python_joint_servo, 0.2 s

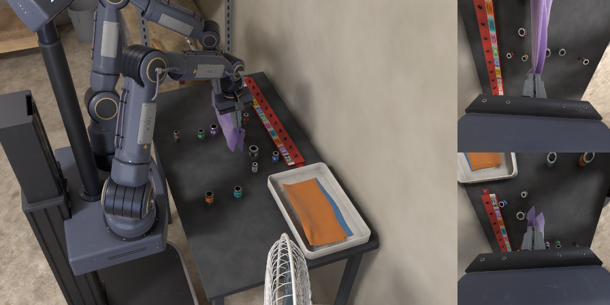R joints -64 48 -41 88 10 59 116, 452 46 188, 11 -1 -99, -99 1 -11, 2. L joints 3 18 7 104 -27 56 -72, 451 239 186, 10 0 -99, -99 0 -10, 2. Torso joints 504. Base. Camera 44 -1061 1225, 23 67 -70, 94 -33 0
right.servo_j([-1.118, 0.835, -0.718, 1.531, 0.178, 1.028, 2.019])
right.gripper.move(0.002)
left.servo_j([0.058, 0.309, 0.130, 1.822, -0.478, 0.982, -1.265])
left.gripper.move(0.002)
torso.move(0.504)
base.move(0.000, 0.000, 0.000)

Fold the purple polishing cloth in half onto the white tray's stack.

right.servo_j([-1.080, 0.788, -0.746, 1.588, 0.145, 0.966, 1.957])
right.gripper.move(0.000)
left.servo_j([-0.020, 0.361, 0.146, 1.799, -0.509, 0.958, -1.153])
left.gripper.move(0.000)
base.move(0.000, 0.000, -0.001)
